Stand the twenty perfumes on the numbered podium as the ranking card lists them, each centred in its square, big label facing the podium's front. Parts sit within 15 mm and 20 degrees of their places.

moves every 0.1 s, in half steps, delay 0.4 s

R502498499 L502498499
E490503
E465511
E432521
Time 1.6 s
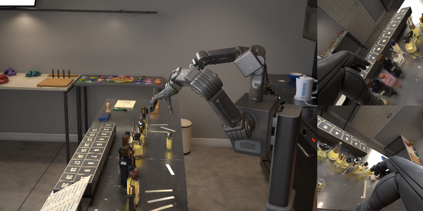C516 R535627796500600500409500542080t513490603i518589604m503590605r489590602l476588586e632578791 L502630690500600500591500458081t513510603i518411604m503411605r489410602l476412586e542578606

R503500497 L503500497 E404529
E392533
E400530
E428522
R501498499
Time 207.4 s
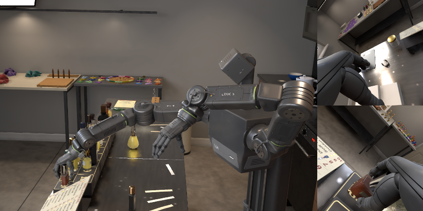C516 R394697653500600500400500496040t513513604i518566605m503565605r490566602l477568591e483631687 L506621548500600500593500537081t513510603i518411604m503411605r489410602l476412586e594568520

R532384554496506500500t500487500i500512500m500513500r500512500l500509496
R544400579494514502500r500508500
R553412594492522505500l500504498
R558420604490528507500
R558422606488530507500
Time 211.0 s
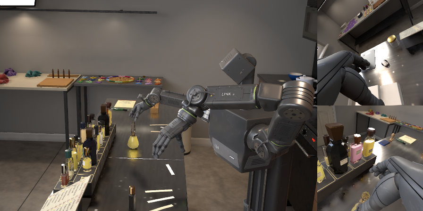C516 R464669785453586482465500594080t512493604i518586605m503586605r490587602l477586587e564641746 L506621548500600500593500537081t513510603i518411604m503411605r489410602l476412586e594569519

R504598498e499526492
R504606498e495532490
R504608498
R504598496
R504584496
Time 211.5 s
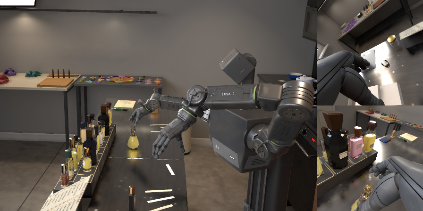C516 R464679785453587482465500594080t512493604i518586605m503586605r490587602l477586587e564642746 L506621548500600500593500537081t513510603i518411604m503411605r489410602l476412586e594569520

R502566498
R502552500t500504500i500499500m500497500r500498500l500498501
R502538500t500509500i500494500m500492500r500493500l500494503
R504526498t500512500i500490500m500488500r500489500l500491504
Rt500511500i500490500m500488500r500489500l500491503
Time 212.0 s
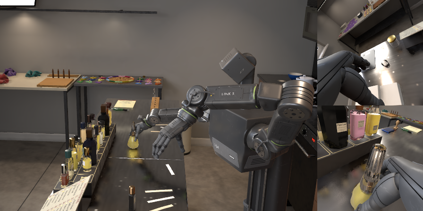C516 R464700785453586482465500594080t512493604i518586605m503586605r490587602l477586587e562648744 L506621548500600500593500537081t513510603i518411604m503411605r489410602l476412586e594568519

R504504498t500512500i500490500m500488500r500489500l500489502
Rt500501500i500490500m500501500r500489500l500494501
Rt500512500i500498500m500498500r500497500l500499500
Rt502537493i499487499m500492499r500498499
Rt505556479i499476496m500485497r500500499
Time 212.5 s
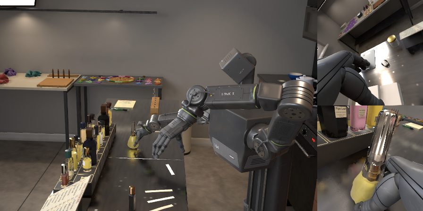C516 R464707785453586482465500594058t513504604i518574606m503575605r490574602l477575592e561651743 L506621548500600500593500537081t513510603i518411604m503411605r489410602l476412586e594568519

Rt505558473i499469493m500481496r500492499
Ri499467493m501479496r501490499l500499500
Ri499465492m501477496l500498500
Rm501478495
Rt504556472i500466492
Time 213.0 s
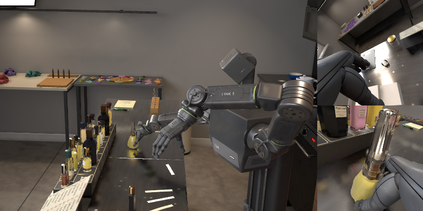C516 R464708785453587482465500594054t514508605i518574606m503576605r489571602l477571592e561651743 L506621548500600500593500537081t513510603i518411604m503411605r489410602l476412586e594568520

R502498500
R502486500500504500500t504554474i500467493m501479496
R502470500500506500500t503552477i500470494m501480496r501492499
R500450498500508500500t502549480i500471495m501481497
R502438498500510500500t501547482i499473495m501482497
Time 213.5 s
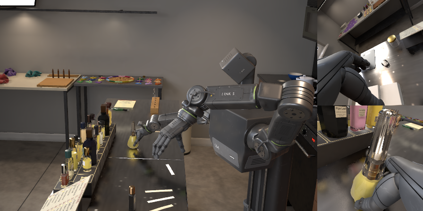C516 R464707785453587482465500594053t514508605i517573605m503575605r489570602l477569592e561651743 L506621548500600500593500537081t513510603i518411604m503411605r489410602l476412586e594568519

R504448498t501546483i499474496r501493499
R504468498t501545484m501483497
Ri499475496
hold
Rt504554475i499469493m500479496r501491499
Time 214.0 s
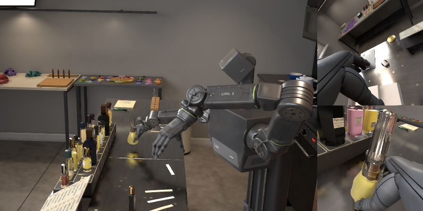C516 R464700785453587485470500595054t513508605i518573605m503575605r489570602l477569592e562650744 L506621548500600500593500537081t513510603i518411604m503411605r489410602l476412586e594568519

Rt505556473i499467493
Ri499467492
R502496496t506556472m501478495
hold
hold
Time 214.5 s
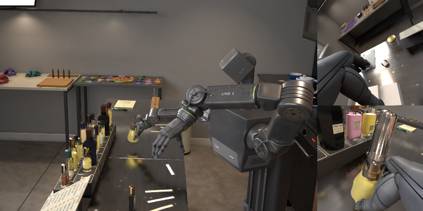C516 R464698785452587485471501596053t512508605i518573605m503575605r489570602l477569592e562649744 L506621548500600500593500537081t513510603i518411604m503411605r489410602l476412586e594568519

hold
hold
R504496498
B497508500
B491522500
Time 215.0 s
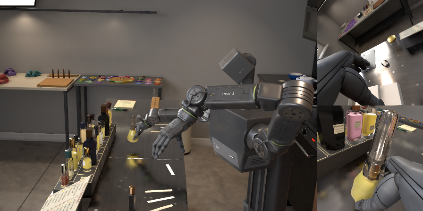C516 R463698785452587485471501596053t513508604i517573605m503575605r489570602l477569592e562649744 L506621548500600500593500537081t513510603i518411604m503411605r489410602l476412586e594568519

B485537501
B481547501
B480551501
B480550501
B483542501
B488530501
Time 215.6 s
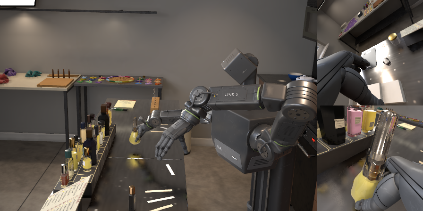C516 R468699780453587485471501596053t513508604i517573605m503575605r489570602l477569592e569649737 L510621543501600499593500537081t513510603i518411604m503411605r489410602l476412586e601569513

B495514500
hold
hold
Rt504556473r502491499
hold
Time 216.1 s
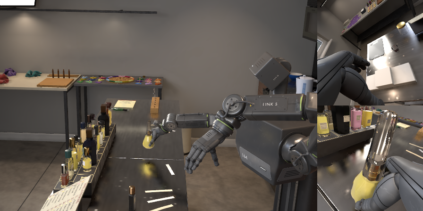C516 R487697758452587485471500596053t513508605i517573605m503575605r489570602l477569592e585649719 L531621522500600500593500537081t513510603i518411604m503411605r489410602l476412586e618568495

hold
hold
hold
hold
R479494485t506555474i500469493m501479496
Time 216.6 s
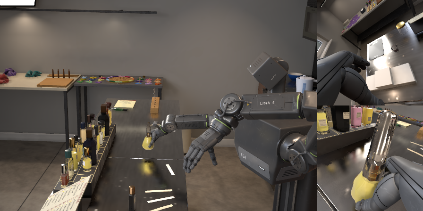C516 R486699760453587485471501596053t512508605i517573605m503575605r489570602l477569592e586649719 L529621524500600500593500537081t513510603i518411604m503411605r489410602l476412586e618568494

R456486465t505551479i500472495m501481497r501492499
R426478443t504548482i500474496m501482497
R407472428500502500500t504546483i499475496m500483497r501493499
R394472421t504544484i499476496e406478498 L504500496
R392470419t505550480i499473495m500481497r501492499e398462497
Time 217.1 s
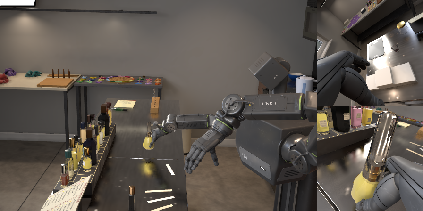C516 R486698759452587485471501596053t511508605i517573605m503575605r489570602l477569592e585649719 L530621523500600500593500537081t513510603i518411604m503411605r489410602l476412586e618568494

R396470417t506554475i499469493m501479496r501491499e393432495
R406466412500502502500t507556473i499468493e389400491
R427468399e403400487
R448470381i499467492e421422481
R469472368498502500500t507556472
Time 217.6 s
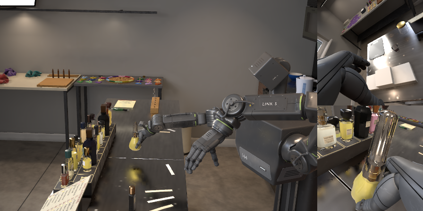C516 R466694744453587485472501596054t511507604i518573605m503575605r489570602l477569592e568645719 L530621523500600500593500537081t513510603i518411604m503411605r489410602l476412586e618568494

R485472363
R495472364
R499472364e456482477 Le498500500
R497470364498500500500e448484469
R493472362498502500500e437486464
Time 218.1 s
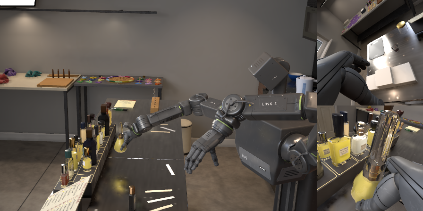C516 R450688722452586486473500596053t512508604i517573605m503575605r489570602l477569592e550627716 L530621523500600500593500537081t513510603i518411604m503411605r489410602l476412586e618568494

R477470365
R461472372
R438472386
R419472397
R405470406498502500500e413482394
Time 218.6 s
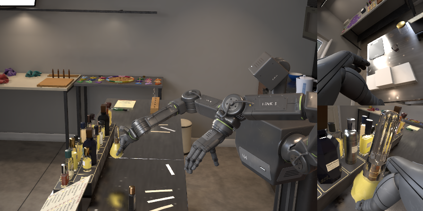C516 R448683693451586486474501597053t512508604i517573605m503575605r489570602l477569592e539623710 L530621523500600500593500537081t513510603i518411604m503411605r489410602l476412586e618568494

R402474412e418484383
R402488416
R409510424
R432538444
R460558467
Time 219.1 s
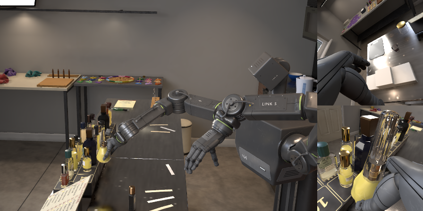C516 R434678668452586486475502597053t512508604i517573605m503575605r489570602l477569592e521619693 L530621523500600500593500537081t513510603i518411604m503411605r489410602l476412586e618568494

R483562487
R496556498
R502540504
R504530504t504545484i500474496m500484497r501493500
R504516502t501517498i500491500m500494500r501498500
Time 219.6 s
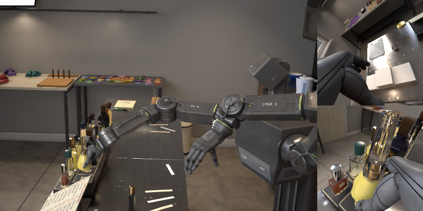C516 R416683653452587485476503597053t513508604i517573605m503575605r489570602l477569592e508623670 L530621522500600500593500537081t513510603i518411604m503411605r489410602l476412586e618568494

Rt500499500i500501500m500501500r500501500
Ri499502500r500502500l500502500
Rt500499500i499502500m500502500r500502500l500503500
R502500500t500499500i499502500m500502500r500502500l500503500
Rt500495499i500505500m500505500r500506500l500505499
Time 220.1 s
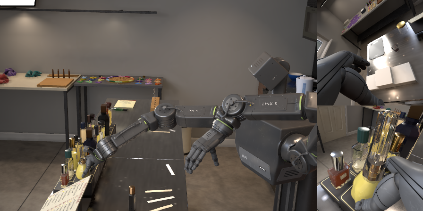C516 R415692653451586486476503597054t513507604i518573605m503575605r489570602l477569592e507628666 L530621523500600500593500537081t513510603i518411604m503411605r489410602l476412586e619568494

Rt500488499i500510500m500510500r500511500l500509497
Rt500491500i501507500m500507500
Ri501501500m500502500l501505498
R504498502t500500501m500498500
Rm500497500
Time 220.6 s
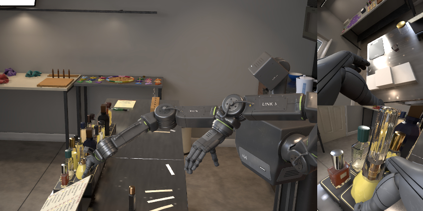C516 R415693653451586486476502597063t513503604i517578605m503580605r489574602l476574592e507629666 L530621522500600500593500537081t513510603i518411604m503411605r489410602l476412586e618568494

Rl500501500
R502496502t500501500
Rl500501500
hold
hold
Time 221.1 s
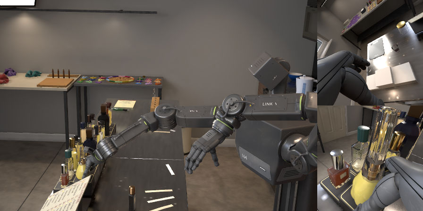C516 R415693653451586486476502597077t513494605i518583606m503584605r489583602l477582589e507629666 L530621522500600500593500537081t513510603i518411604m503411605r489410602l476412586e618568494

R504470500e498480500
R504438500
R504402500
R504380502
R504366502
R504362500t500502500i500498500m500498500r500497500l500498501e507440510
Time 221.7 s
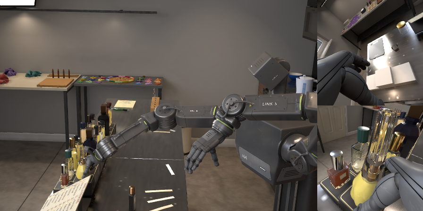C516 R415692653451586486476502597075t513495605i518583606m503583605r489583602l477582589e507628666 L530621522500600500593500537081t513510603i518411604m503411605r489410602l476412586e618568494

R510362493t500508500i500493500m500492500r500492500l500493503e513438509
R521374487500496502500t500511500i500489500m500488500r500488500l500489503e515444517
R546422473496484504500t500511500i500490500m500488500r500488500l500489502e525462546
R569476459495470508500t500510500i500490500m500488500r500489500l500495500
R583518452493460511500t500509500i500491500m500495500r500495500l500496500
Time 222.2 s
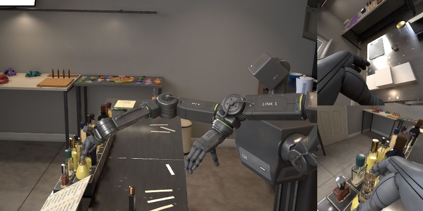C516 R415667653451586486476502597074t513496605i518582606m503583605r489583602l477582589e509616671 L530621523500600500593500537081t513510603i518411604m503411605r489410602l476412586e618568494

R587538450491456511500t500503500i500496500m500495500r500496500l500496500
R587544450489454511500t500503500i500497500
R585548450489454511500t500504499i500496499
R585548448489454511500t501516497i500490498m500495499
R585546448491454509500t500503500i500499500m500499500
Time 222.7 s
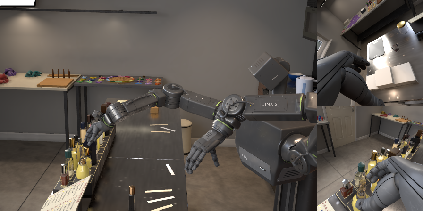C516 R425653647450584477462503593042t513512605i518566606m503566606r489566602l477569592e515609682 L530621522500600500593500537081t513510603i518411604m503411605r489410602l476412586e618568494

R585546448491454509500t499496501i500504501m500501500e533524540
R585546448491454511500
R583546448489454511500i500502500
R583548448489454511500
R585550448489454509500
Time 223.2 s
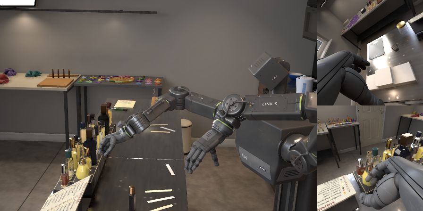C516 R442662636455577456434504575025t513522603i518558605m503561605r489564602l477566592e524615696 L530621522500600500593500537081t513510603i518411604m503411605r489410602l476412586e618568494

R587550448491456509500
R579544453492466507500
R567536459494476504500
R544522473496486502500
hold
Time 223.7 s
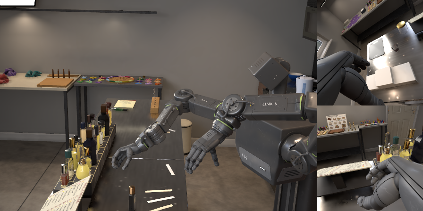C516 R460671624466570437413502549035t512515605i518563605m503563605r489564602l477566592e530621703 L530621523500600500593500537081t513510603i518411604m503411605r489410602l476412586e618568494

hold
hold
hold
hold
hold
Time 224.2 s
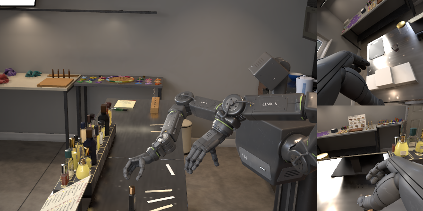C516 R472678616475567430406500533035t512515605i518563605m503563605r489564602l477566592e532624705 L530621522500600500593500537081t513510603i518411604m503411605r489410602l476412586e618568494

R502500500
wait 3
R502528498
R502556496
R502578496e478532477
R502580498e483540479
R502572500e489544483
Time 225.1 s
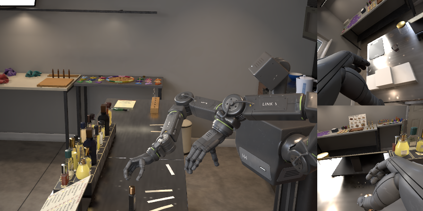C516 R472678616476567430406501533035t512515605i518563605m503563605r489564602l477566592e532624705 L530621522500600500593500537081t513510603i518411604m503411605r489410602l476412586e618568494

R504558500t500504500i500497500m500497500r500497500l500498500e493540486
R504542502t500510500i500491500m500491500r500491500l500493500e495528490
R504528500t500505500i500495500m500496500r500493500
R502514500t502517496i500492498m500496499r500493500l500493500
R502506500t500502500i500497500m500498500r500498500l500499500
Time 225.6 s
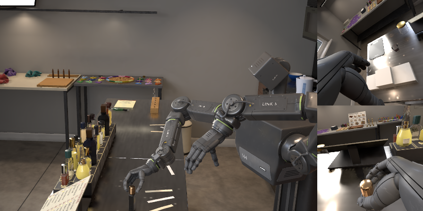C516 R472693616476567430406501533035t512515605i518563605m503563605r489564602l477566592e529631701 L530621522500600500593500537081t513510603i518411604m503411605r489410602l476412586e618568494

Rt500498500i500501500m500495500r500496500l500495500
Rt501517494i499490497m500495498
Rt505539479i499480492m501491496
R502498500t508548464i499473487m501487494
R502490502500496500500t508545466i499472486m501485493r501491496
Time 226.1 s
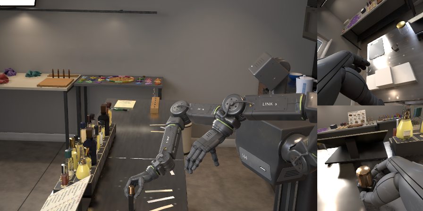C516 R472699616476567430406501533019t513525604i518556605m503557605r489555602l477557592e528635700 L530621522500600500593500537081t513510603i518411604m503411605r489410602l476412586e618568494

R502482504500492500500t507544467i499469485m500483493r501490496l500499500
R500468506500484502500i499468484m500482492
R501460508500478500500t504541471i499469485m500484493r501493498l500499500
R499452508500474500500t501538475i500473488m501487494r501495498
R501456508500474500500t499534480i500476490m502489495r501496499
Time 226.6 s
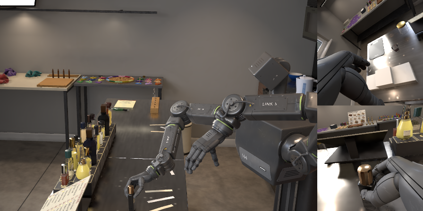C516 R472699616476567430405501533015t514529603i517557605m504557605r489553602l477553592e528634700 L530621522500600500593500537081t513510603i518411604m503411605r489410602l476412586e618568494

R500468506t498531484i500478492m502490496
Rt497528486i498480493m501491496r501496499
Rt498527488
Rt498525489i498482494m500491496
Rt499524489i499483494
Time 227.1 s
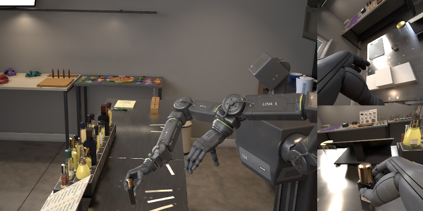C516 R472691617487567427402500518015t517528603i519557605m503555605r489551602l477552592e532630705 L530621523500600500593500537081t513510603i518411604m503411605r489410602l476412586e618568494

hold
Rt500527488i499483494 B499498500
Rt501530486i500481493m500490496 B498493500
Rt502532484i500480492 B497488500
R502498506 B495484500
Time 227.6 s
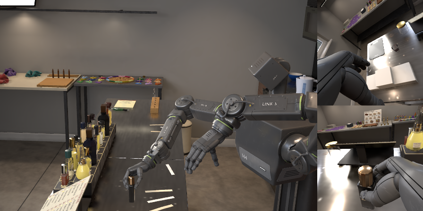C516 R472690618489567426401500514016t513527604i518555605m504556605r489551602l477552592e533629706 L530621522500600500593500537081t513510603i518411604m503411605r489410602l476412586e618568494

Rt502531484i498481492 B493479500
Rt503531485 B492474501
B491470501
B489466500
B488461500
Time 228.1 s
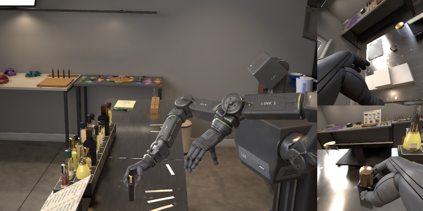C516 R472689622489567427401500515016t512527604i519555605m503556605r490551602l477552592e533629710 L530621526500600500593500537081t513510603i518411604m503411605r489410602l476412586e618568499

B487457501
B486454501
Rt505530485 B484450500
B483447500
R502498502 B483444501
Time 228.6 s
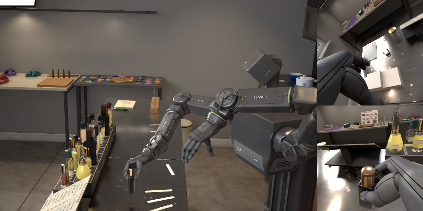C516 R470689639489567427401500514016t511527604i517555605m503556605r490550602l477552592e531629728 L528621544500600500593500537081t513510603i518411604m503411605r489410602l476412586e617568516

B482441501
B481439501
B480437501
B480435501
B480433501
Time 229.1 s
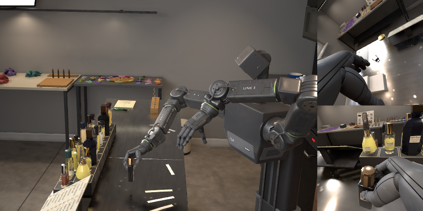C516 R468689667490567426401500514016t512527604i517555605m503556605r490550602l477552592e529629755 L526621572500600500593500538081t513510603i518411604m503411605r489410602l476412586e615568544

B479432500
B479432500
B479431501
B479431501
B478431501
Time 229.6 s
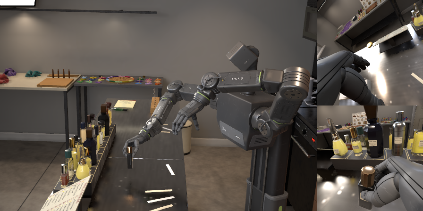C516 R465689702490567426401500514016t512527604i517555605m503556605r490550602l477552592e525629790 L523621607500600500593500538081t513510603i518411604m503411605r489410602l476412586e612568579

B478432501
B479433501
B480434501
B480435501
B481437501
